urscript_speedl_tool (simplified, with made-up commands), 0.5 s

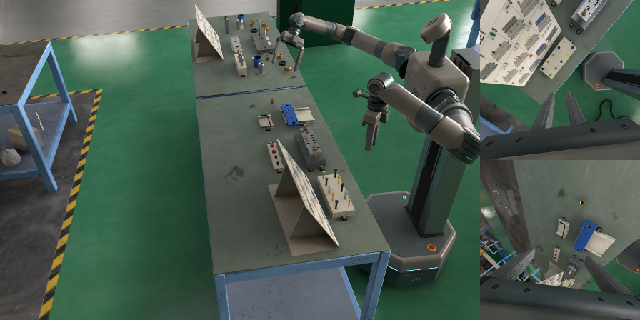R 188 1093 2146, -31 71 -63, 87 48 13, 128. L 445 1018 1312, 0 100 0, 57 0 82, 28. Base. Camera 1360, -3 63 78, 100 5 0

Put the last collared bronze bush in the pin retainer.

right: speedl(in_tool([-0.027, -0.071, 0.065, -0.25, 0.22, 0.14]), a=5)
right: rq_move(0)
left: speedl(in_tool([0.000, -0.001, 0.000, 0.00, 0.00, 0.00]), a=5)
left: rq_move(199)
set_base([0.000, 0.000, 0.000])
